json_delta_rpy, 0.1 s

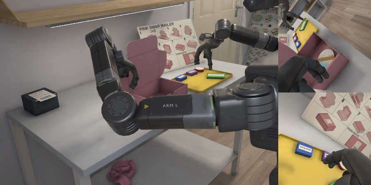R 560 -346 106, 0 0 -100, 95 -32 0, 91, tips 15 -6 124, 24 100 125, 6 100 125, -10 41 66, -22 39 60. L 563 194 157, 14 3 -99, 15 99 5, 50, tips 15 -14 124, 24 -80 125, 7 -79 125, -10 -40 67, -22 -39 60. Base. Camera -177 835 549, 66 -64 -39, -71 -70 -5

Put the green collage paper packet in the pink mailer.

{"right": {"position": {"x": 0.4, "y": -19.2, "z": -3.1}, "rotation": {"roll": 0.0, "pitch": -0.6, "yaw": -6.1}}}
